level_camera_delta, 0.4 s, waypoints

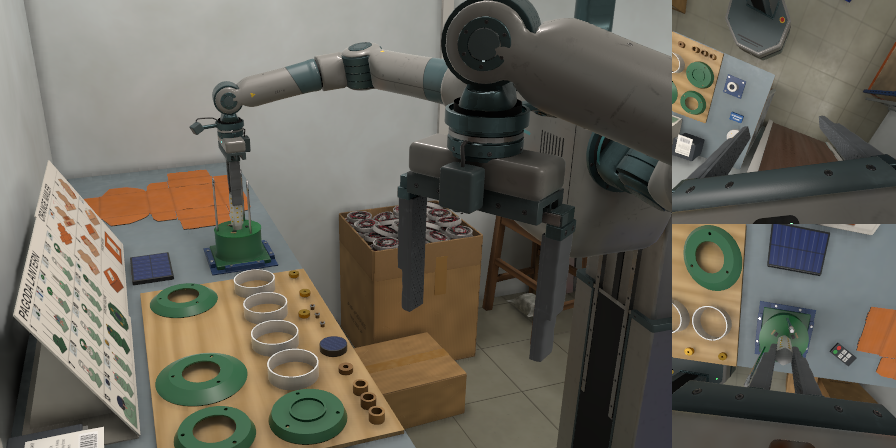R -269 603 1673, 0 100 0, -31 0 95, 27. L 123 332 575, -1 100 0, 75 0 -66, 128. Base. Camera 770, -1 38 93, 100 2 0

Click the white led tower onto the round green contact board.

R499497500500500499490 L497499502500500500500 B500500500
